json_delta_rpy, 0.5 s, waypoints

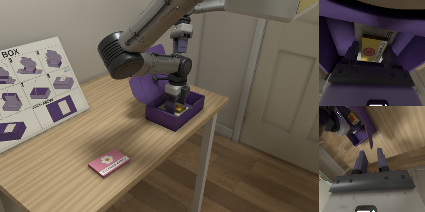R 376 -127 1001, -23 36 -90, 84 -39 -37, 28. L 275 32 837, 0 -1 -100, 2 -100 1, 64. Base. Camera -238 873 1408, 50 -71 -51, -80 -60 5

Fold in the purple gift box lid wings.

{"right": {"position": {"x": -0.1, "y": 0.0, "z": -0.1}}, "left": {"position": {"x": 1.6, "y": -0.4, "z": 49.7}, "rotation": {"roll": 0.3, "pitch": 0.2, "yaw": -1.0}, "grip": 0.25}}
